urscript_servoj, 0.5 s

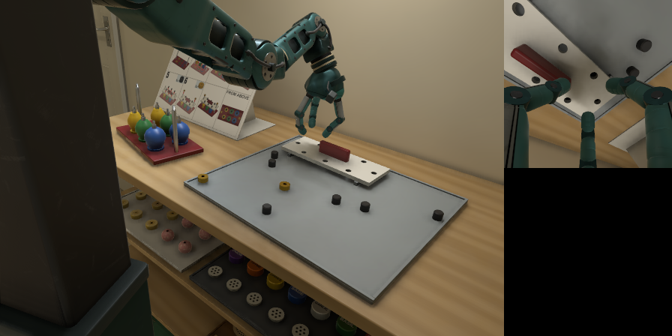R joints 13 55 50 -34 -101 -100, 617 -166 101, 1 12 -99, 19 97 12, 50, tips 0 -33 152, 29 17 152, -29 17 152. Torso joints 701. Base. Camera -317 -308 468, 84 28 -47, 33 -94 3
servoj([0.2255, 0.9536, 0.8725, -0.5904, -1.7714, -1.7479])
rq_move(169)
set_thumb([0.000, -0.033, 0.152])
set_index([0.029, 0.017, 0.152])
set_middle([-0.029, 0.017, 0.152])
set_torso([0.701])
set_base([0.000, 0.000, 0.0000])

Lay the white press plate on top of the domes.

servoj([0.2892, 0.9095, 0.9169, -0.6457, -1.5420, -2.0183])
set_base([0.000, 0.000, -0.0001])
